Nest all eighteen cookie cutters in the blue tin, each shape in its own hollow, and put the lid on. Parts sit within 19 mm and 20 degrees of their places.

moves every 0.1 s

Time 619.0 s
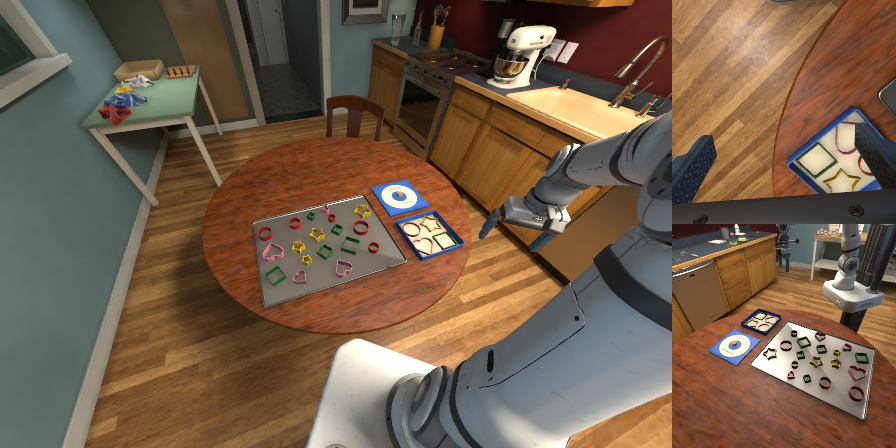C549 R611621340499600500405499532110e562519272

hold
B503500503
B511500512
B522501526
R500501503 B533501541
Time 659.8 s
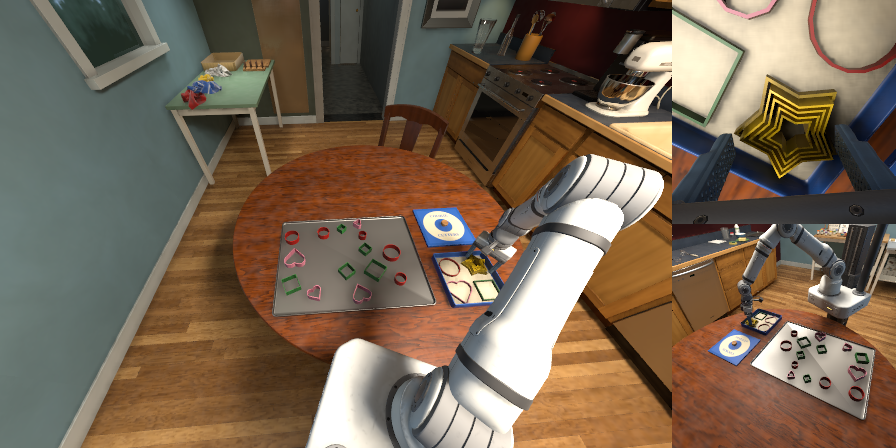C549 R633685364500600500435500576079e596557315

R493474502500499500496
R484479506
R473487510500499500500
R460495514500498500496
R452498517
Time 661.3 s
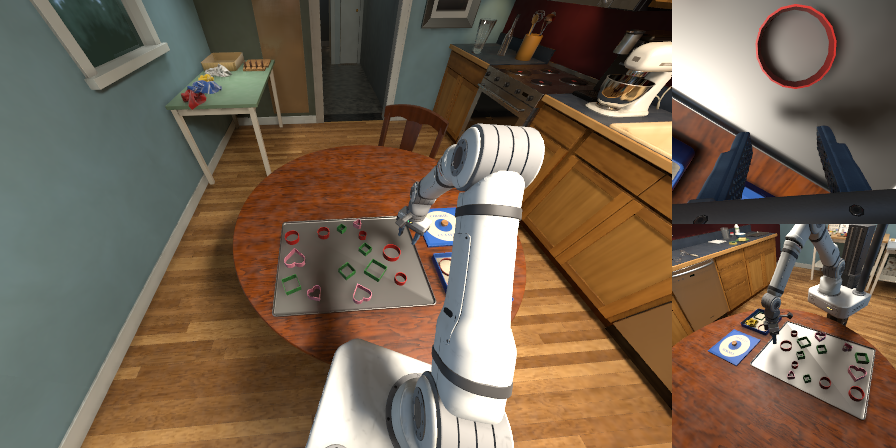C549 R565678387501600500430500571051e558549324

R446499520500498501496
R445499520
R445501519500499501496
R445501519501499500500
R446502519500498500500
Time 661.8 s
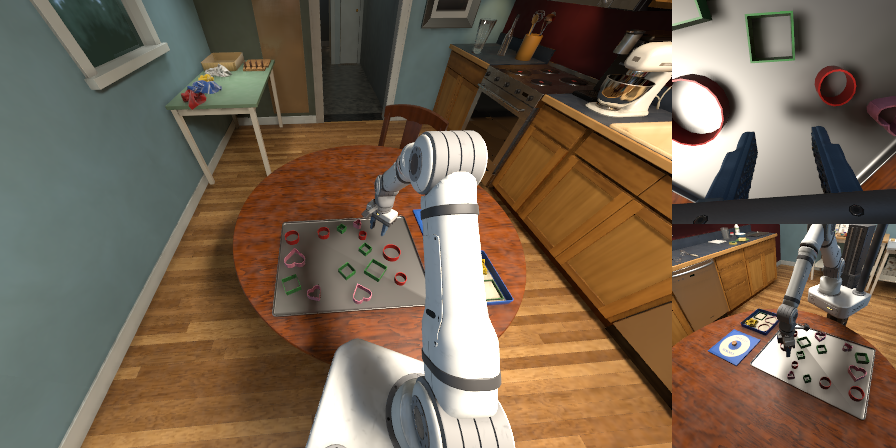C549 R537678396500600500428500569043e543553329

R446504519
R446506520500498501500
R446508519
R451508517501498500500
R457508515
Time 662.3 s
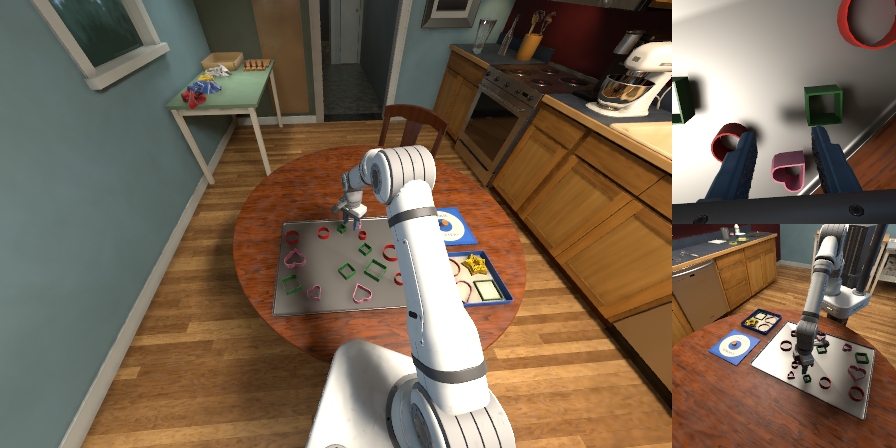C549 R511682405500600500426500567043e529563334

R469505511
R481503507500499501500
R492501503
hold
R500500500
hold
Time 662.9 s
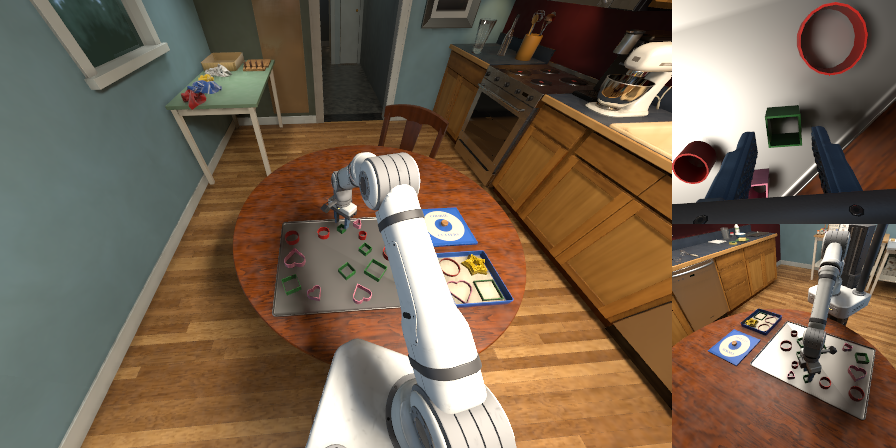C549 R504683408500600500425500566043e524568336

hold
R500506500
R500512500500501500496
R499515500
R500513500
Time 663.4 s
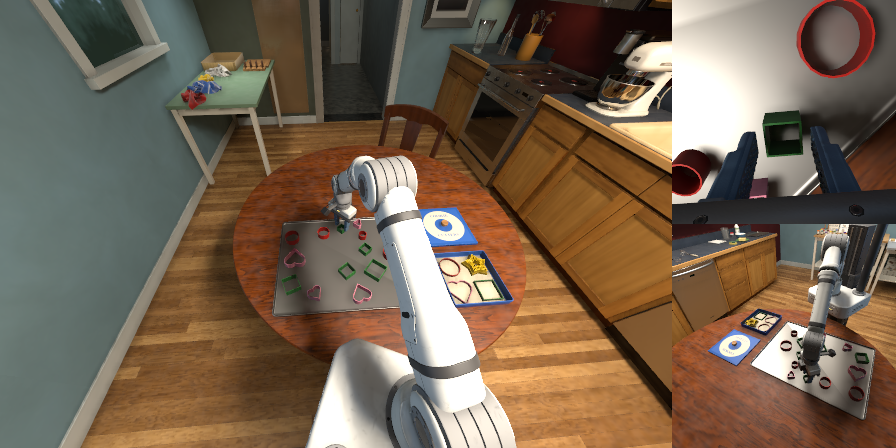C549 R504688408500600500426500567039e523570337

R500507499
R500503499500500500496
R500500500
R500500500500500500496
hold
